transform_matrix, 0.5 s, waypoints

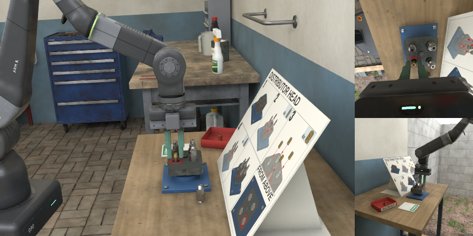R 550 15 85, 1 0 -100, 99 15 1, 18. Base. Camera 713 -873 475, -16 94 -31, 99 15 -5
matrix: -0.149 0.989 0.005 0.550 0.989 0.149 -0.001 0.015 -0.002 0.005 -1.000 0.085; gripper: 0.018
base: 0.000 0.000 0.000

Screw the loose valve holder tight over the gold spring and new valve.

matrix: -0.059 0.998 0.004 0.552 0.998 0.059 0.003 0.012 0.003 0.004 -1.000 0.103; gripper: 0.021
